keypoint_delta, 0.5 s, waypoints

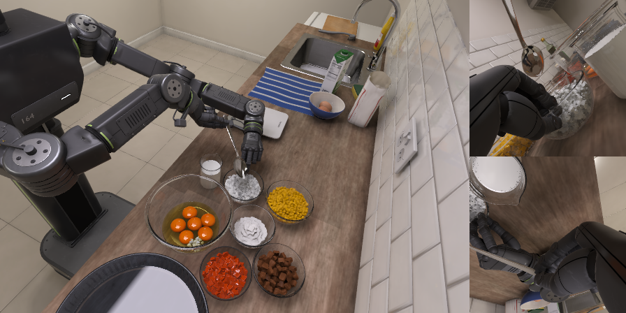R 19 487 589, 97 22 7, -23 86 45, 0, tips 13 33 104, 20 42 105, 5 44 105, -9 36 47, -18 35 43. L 92 617 532, -5 79 -61, 8 61 79, 0, tips 13 -33 104, 21 -45 106, 5 -46 105, -9 -36 47, -18 -35 43. Camera 664, 7 73 68, 100 -10 0

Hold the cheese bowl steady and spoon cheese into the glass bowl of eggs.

R517451457492530517488519528t502518492i496486493m500498499r500499500l500500500 L500500500500497497500503504t501491497i498508497m500505498r500501500l500500500
